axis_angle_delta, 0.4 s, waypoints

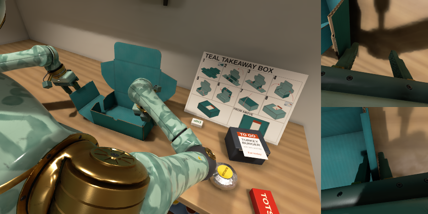R 506 -117 25, 36 -9 -93, 8 -99 12, 17. L 476 268 63, 27 -23 -94, -1 97 -25, 65. Base. Camera 2 -337 523, 75 28 -60, 40 -91 6

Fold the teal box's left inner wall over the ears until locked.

right position: 0.1 -0.1 -0.8; rotation: -0.17 -0.99 0.01 1.4; gripper: 1.7
left position: 0.4 -5.7 2.8; rotation: 0.85 -0.49 0.21 4.7; gripper: 6.5
